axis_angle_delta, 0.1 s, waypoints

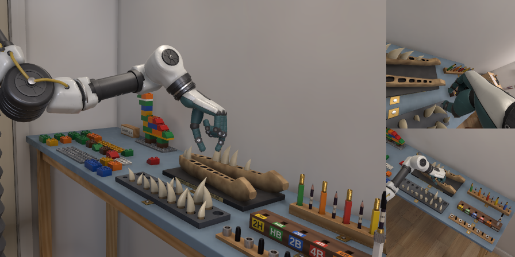R 470 -539 952, -5 -15 -99, 70 -72 7, 11, tips 15 29 124, 15 65 126, 7 44 74, -10 40 66, -22 39 59. Base. Camera -250 -1221 1195, 68 70 -20, 72 -69 4

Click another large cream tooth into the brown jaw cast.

position: -3.0 -0.7 -1.9; rotation: -0.04 0.15 -0.99 7.1; gripper: 1.0; thumb: 0.0 0.0 0.0; index: 0.0 0.0 0.0; middle: 0.0 -0.1 0.0; ring: 0.0 -0.1 -0.2; little: 0.0 0.0 0.0
base: 0.0 0.0 0.0
